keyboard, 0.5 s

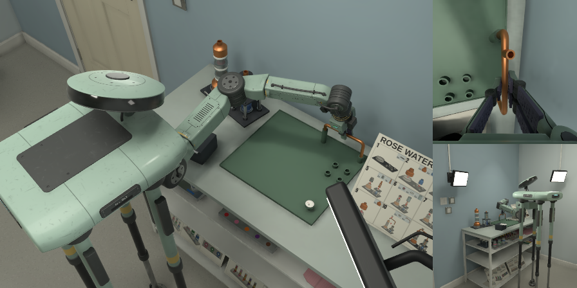R 384 1331 1209, 24 94 23, 62 -33 71, 10. Base. Camera 1442, -5 75 66, 100 7 0

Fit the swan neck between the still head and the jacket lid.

> a32 r76 w24 e1 x10
